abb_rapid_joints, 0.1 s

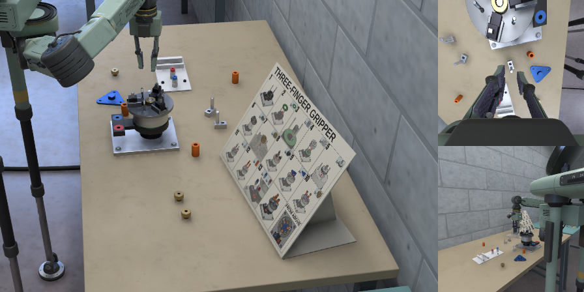R joints 65 108 -61 131 -57 99 -19, 526 39 169, 0 0 -100, -100 -4 0, 24. Torso joints 619. Base. Camera 835 -1706 1139, -5 81 -58, 100 7 3
MoveAbsJ [64.5,107.8,-60.8,131.4,-57.4,98.6,-18.6], vmax, fine, tool0;
g_MoveTo 23.7;
Set_torso [618.7];
Set_base [0.0,0.0,0.0];

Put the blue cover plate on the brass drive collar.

MoveAbsJ [59.3,107.3,-63.0,134.6,-58.5,95.9,-19.1], vmax, fine, tool0;
Set_base [0.0,-0.1,0.0];
